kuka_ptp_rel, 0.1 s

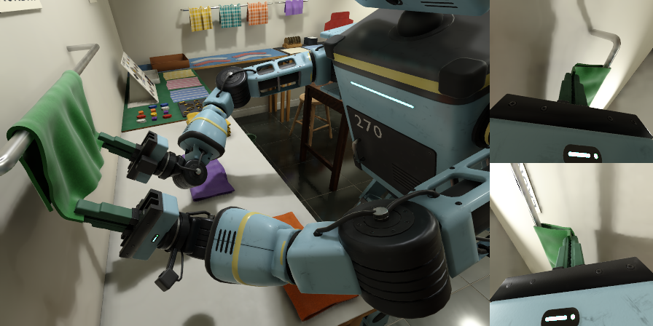R joints 107 20 -113 72 -50 -84 43, 725 -147 1103, 76 -3 65, 65 -2 -76, 3. L joints 106 10 -113 64 -48 -83 44, 730 73 1101, 77 0 64, -64 3 77, 3. Torso joints 426. Base. Camera 585 399 1349, -25 -79 -56, -94 33 -5

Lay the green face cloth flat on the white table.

R: PTP_REL {A1 0.49, A2 1.17, A3 -0.08, A4 2.64, A5 0.25, A6 -0.24, A7 -1.49}
R: GRIP(3.4)
L: PTP_REL {A1 0.50, A2 1.31, A3 0.08, A4 2.99, A5 0.16, A6 -0.29, A7 -0.98}
L: GRIP(0.0)
